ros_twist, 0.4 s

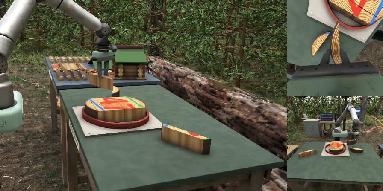R 536 230 158, 1 0 -100, -87 -49 -1, 32. Base. Camera 170 -1289 497, 35 89 -28, 93 -36 4

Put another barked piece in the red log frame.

twist: {linear: {x: -0.010, y: -0.126, z: -0.001}, angular: {x: -0.02, y: 0.01, z: 1.19}}
gripper: {position: 0.022}
cmd_vel: {linear: {x: 0.000, y: 0.000}, angular: {z: 0.000}}
